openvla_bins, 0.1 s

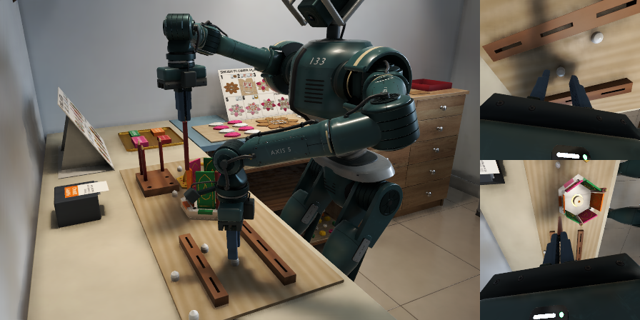R -140 -110 955, 0 94 35, 83 -20 53, 5. L -13 190 832, 2 94 34, 10 -34 93, 38. Base. Camera 1294, -1 -94 -34

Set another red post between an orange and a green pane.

129 142 134 128 128 128 0 128 128 128 128 128 128 88 128 128 128
